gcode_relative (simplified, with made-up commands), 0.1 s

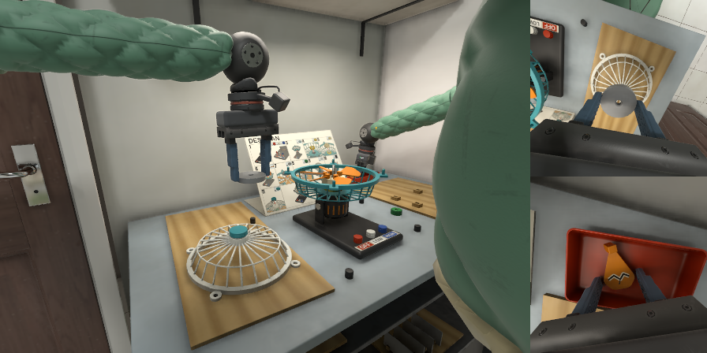R 1009 -461 820, 12 10 -99, 64 -77 0, 60. L 543 148 1018, 0 0 -100, -25 97 0, 58. Base. Camera 66 250 1139, 93 -26 -26, -28 -96 -3

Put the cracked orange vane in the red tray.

T1 G91 G1 X0.1 Y-0.1 Z3.9
T2 G91 G1 X0.0 Y0.0 Z0.0 A0.0 B0.0 C0.0 S45.9
